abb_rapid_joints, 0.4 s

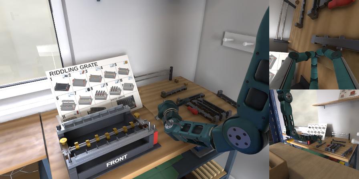R joints -24 -6 69 -126 -44 -47, 503 51 39, 78 -14 -61, -60 11 -79, 8, tips 0 -6 147, 15 8 151, -12 7 151. Torso joints 780. Base. Camera -205 324 562, 87 -15 -46, -18 -98 -1
MoveAbsJ [-24.3,-5.7,69.3,-125.8,-43.8,-46.6], vmax, fine, tool0;
g_MoveTo 8.2;
Set_thumb [0.0,-6.0,147.4];
Set_index [14.5,8.4,151.4];
Set_middle [-12.5,7.2,151.3];
Set_torso [780.0];
Set_base [0.0,0.0,0.0];

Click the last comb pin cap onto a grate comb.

MoveAbsJ [-26.3,-2.1,55.5,-137.3,-58.9,-33.4], vmax, fine, tool0;
g_MoveTo 0.0;
Set_thumb [0.0,-5.0,146.4];
Set_index [-3.5,0.4,141.4];
Set_middle [5.5,-0.8,141.3];
Set_base [0.1,0.0,0.0];
